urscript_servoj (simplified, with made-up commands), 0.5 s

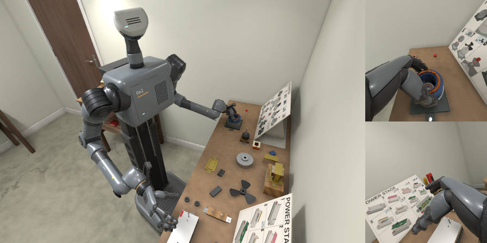R joints -38 14 2 121 -142 6 -137, 463 -240 211, 77 50 -39, 61 -76 22, 96, tips 17 -13 122, 29 106 123, 6 107 125, -18 107 121. L joints -36 12 11 111 -28 -68 130, 267 565 70, 45 25 -86, 52 -86 2, 80, tips 18 1 124, 28 -96 125, 6 -97 125, -14 -43 56. Torso joints 779. Base. Camera 746 -434 897, -56 55 -62, 74 67 -7
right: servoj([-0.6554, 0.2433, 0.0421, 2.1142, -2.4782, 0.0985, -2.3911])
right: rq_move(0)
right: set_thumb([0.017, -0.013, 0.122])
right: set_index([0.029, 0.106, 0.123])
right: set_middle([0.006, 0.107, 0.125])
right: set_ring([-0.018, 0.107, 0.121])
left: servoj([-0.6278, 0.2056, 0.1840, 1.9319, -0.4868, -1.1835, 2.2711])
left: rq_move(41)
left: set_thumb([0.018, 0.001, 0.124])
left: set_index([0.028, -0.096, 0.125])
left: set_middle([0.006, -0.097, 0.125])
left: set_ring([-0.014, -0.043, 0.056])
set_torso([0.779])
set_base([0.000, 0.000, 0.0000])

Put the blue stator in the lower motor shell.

right: servoj([-0.6561, 0.2468, 0.0424, 2.1132, -2.4760, 0.0962, -2.3893])
right: set_index([0.029, 0.106, 0.124])
left: servoj([-0.6251, 0.2052, 0.1811, 1.9264, -0.4901, -1.1882, 2.2683])
left: rq_move(81)
left: set_thumb([0.020, -0.027, 0.124])
left: set_index([0.027, -0.080, 0.126])
left: set_middle([0.005, -0.085, 0.124])
left: set_ring([-0.013, -0.043, 0.056])
set_base([0.000, 0.000, -0.0003])
